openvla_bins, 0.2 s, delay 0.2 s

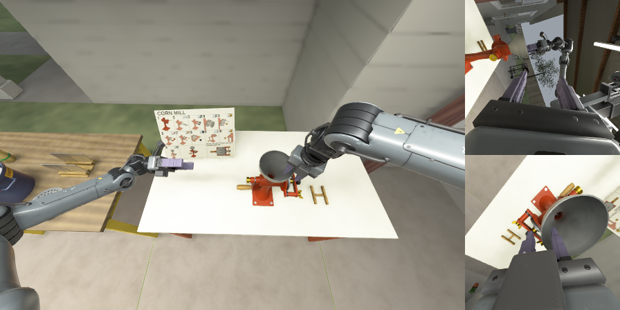R 213 66 552, -10 48 87, -83 -52 19, 34. L -171 35 561, 96 -1 -26, -26 -21 -94, 61. Base. Camera 831, 0 -53 -85

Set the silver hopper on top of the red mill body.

129 124 121 128 128 128 92 128 128 128 128 128 128 167 128 128 128
